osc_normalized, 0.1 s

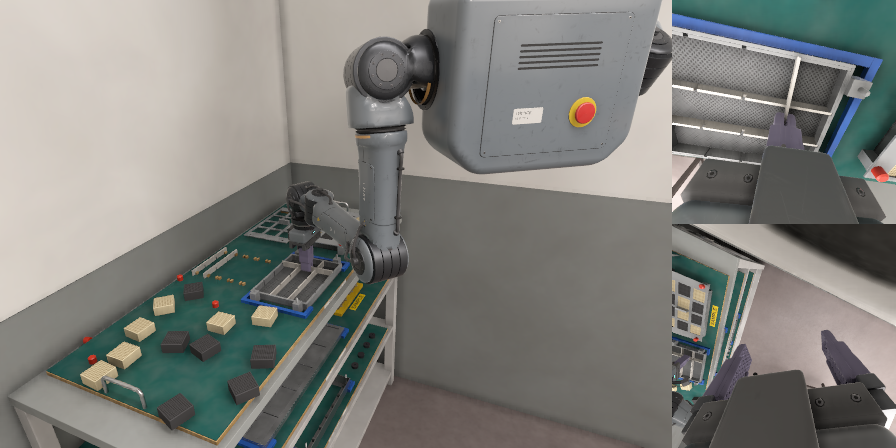R 560 -173 399, 0 0 -100, 0 -100 0, 94. L 358 358 37, -1 0 -100, 83 -56 -1, 2. Base. Camera -725 455 656, 90 -15 -41, -18 -98 -3

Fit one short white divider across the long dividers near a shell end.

[0.000, 0.000, 0.000, 0.000, 0.000, 0.000, -1.00, 0.001, -0.001, -0.009, 0.000, 0.000, 0.000, 0.99, 0.000, 0.000, 0.000]
